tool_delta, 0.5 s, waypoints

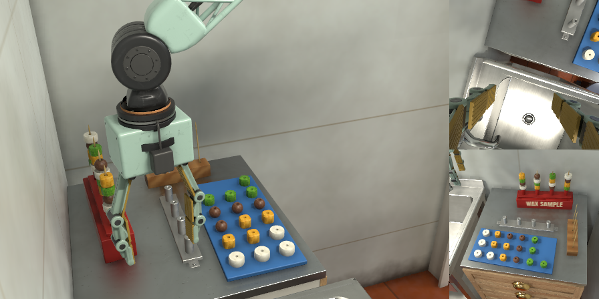R -130 546 693, 0 100 0, 89 0 46, 108. Camera 1689, -1 47 88, 100 3 0

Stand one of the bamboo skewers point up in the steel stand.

R674600515500500449456
